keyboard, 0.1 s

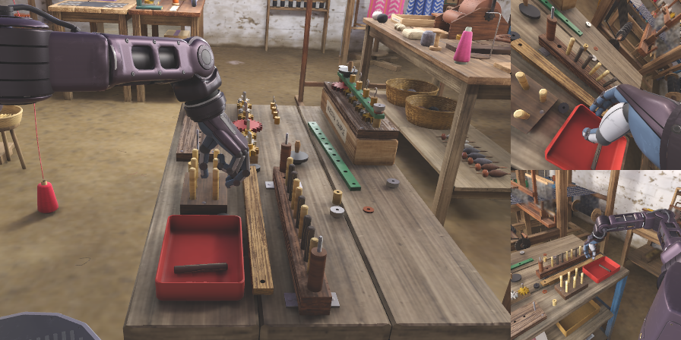R -47 359 717, -27 96 0, 96 27 2, 30, tips 12 18 104, 20 60 105, 5 61 105, -8 34 56, -18 33 50. Base. Camera 482, 2 43 90, 100 -5 0

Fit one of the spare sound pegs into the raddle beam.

> a3 w19 q1 l4
